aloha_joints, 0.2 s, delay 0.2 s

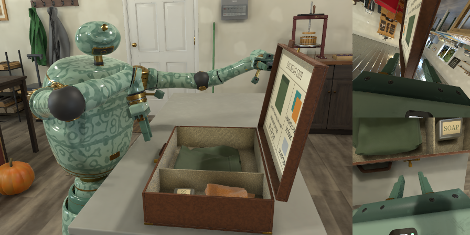R joints 116 27 -85 129 128 -115 -72, 413 -71 159, 26 1 -97, 51 -85 13, 36. L joints 89 48 -36 54 -73 78 107, 710 353 347, 58 -82 -4, 80 57 -17, 60. Torso joints 207. Base. Camera 1054 -826 546, -54 78 -31, 83 56 -4
[1.551, 0.845, -0.634, 0.943, -1.268, 1.366, 1.861, 0.55, 2.033, 0.479, -1.487, 2.257, 2.235, -2.006, -1.256, 0.33, 0.207, 0.000, 0.000, 0.000]

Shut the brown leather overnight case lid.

[1.559, 0.822, -0.641, 0.934, -1.275, 1.348, 1.869, 0.55, 2.060, 0.472, -1.533, 2.315, 2.201, -1.991, -1.121, 0.33, 0.207, 0.000, 0.000, 0.000]
